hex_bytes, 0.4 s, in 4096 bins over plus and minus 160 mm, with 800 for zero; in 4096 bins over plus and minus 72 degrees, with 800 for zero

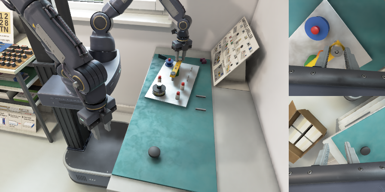R -140 524 425, 0 100 0, 62 0 79, 35. L 217 639 1081, 0 100 0, 92 0 40, 34. Base. Camera 714, 0 66 75, 100 0 0

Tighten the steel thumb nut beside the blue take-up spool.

800800800800800800ADD8078117FC80180424AB06800800800
